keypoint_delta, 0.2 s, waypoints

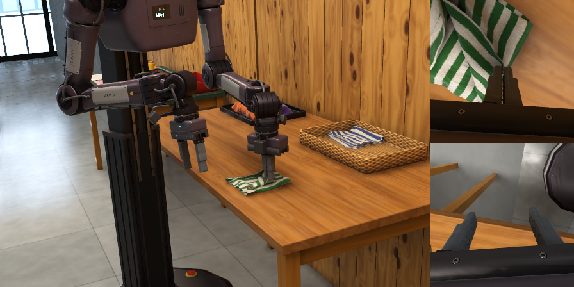R -81 451 1240, 10 98 -14, -55 17 82, 70. L 121 546 1387, 2 100 -1, 75 -3 -66, 2. Base. Camera 588, -2 30 95, 100 6 0

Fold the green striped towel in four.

R500500500 L490488508511498490504500495
